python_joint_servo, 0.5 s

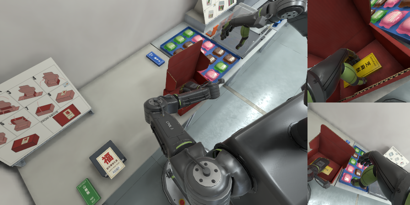R joints 83 61 -50 127 77 -96 49, 418 -231 1133, 0 0 -100, 98 17 0, 60, tips 15 9 124, 21 84 125, 4 85 125, -12 85 122, -28 87 109. L joints 63 -2 -101 90 24 -91 106, 424 -100 799, 5 0 -100, -99 -13 -5, 54, tips 15 -6 124, 21 -75 125, 4 -75 126, -13 -75 122, -27 -83 109. Torso joints 434. Base. Camera 93 329 1597, 42 -24 -87, -49 -87 0
right.servo_j([1.443, 1.072, -0.872, 2.209, 1.352, -1.683, 0.852])
right.gripper.move(0.060)
right.move_thumb(0.015, 0.009, 0.124)
right.move_index(0.021, 0.084, 0.125)
right.move_middle(0.004, 0.085, 0.125)
right.move_ring(-0.012, 0.085, 0.122)
right.move_little(-0.028, 0.087, 0.109)
left.servo_j([1.095, -0.027, -1.756, 1.566, 0.413, -1.595, 1.850])
left.gripper.move(0.054)
left.move_thumb(0.015, -0.006, 0.124)
left.move_index(0.021, -0.075, 0.125)
left.move_middle(0.004, -0.075, 0.126)
left.move_ring(-0.013, -0.075, 0.122)
left.move_little(-0.027, -0.083, 0.109)
torso.move(0.434)
base.move(0.000, 0.000, 0.000)

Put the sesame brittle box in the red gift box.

right.gripper.move(0.061)
right.move_middle(0.004, 0.084, 0.126)
right.move_little(-0.027, 0.087, 0.109)
left.servo_j([1.095, -0.028, -1.756, 1.566, 0.413, -1.597, 1.851])
left.gripper.move(0.073)
left.move_thumb(0.015, -0.002, 0.124)
left.move_index(0.021, -0.089, 0.125)
left.move_middle(0.004, -0.089, 0.126)
left.move_ring(-0.013, -0.090, 0.122)
left.move_little(-0.027, -0.089, 0.109)
